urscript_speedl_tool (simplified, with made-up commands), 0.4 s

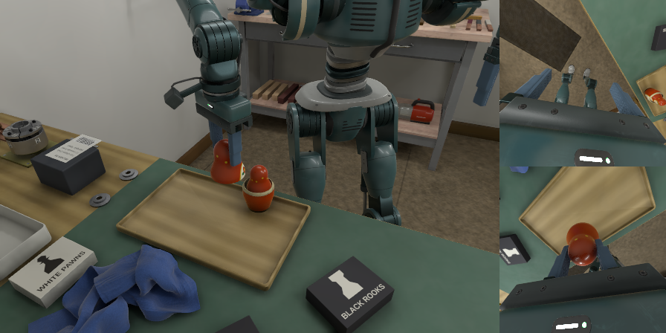R -57 372 571, 0 100 0, -62 1 78, 46. L 442 265 568, 0 100 0, -98 0 -20, 110. Base. Camera 540, -2 58 82, 100 3 0

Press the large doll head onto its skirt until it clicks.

right: speedl(in_tool([-0.105, -0.028, -0.010, 0.00, 0.01, -1.77]), a=5)
right: rq_move(174)
left: speedl(in_tool([0.000, 0.000, 0.000, 0.00, 0.00, 0.00]), a=5)
left: rq_move(0)
set_base([0.000, 0.000, 0.000])
